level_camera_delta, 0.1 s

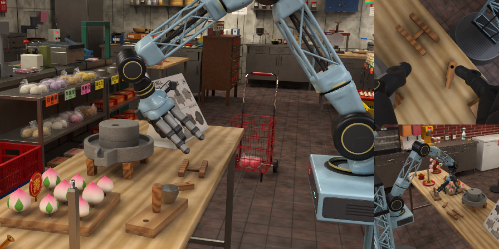R -38 376 1458, 44 84 32, 58 1 -82, 80, tips 0 -59 176, 30 125 157, 0 45 178, -30 119 162. Camera 539, 1 22 97, 100 -3 0

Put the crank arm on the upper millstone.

R530538479494517501481t500509500i500500500m500488500r500505496
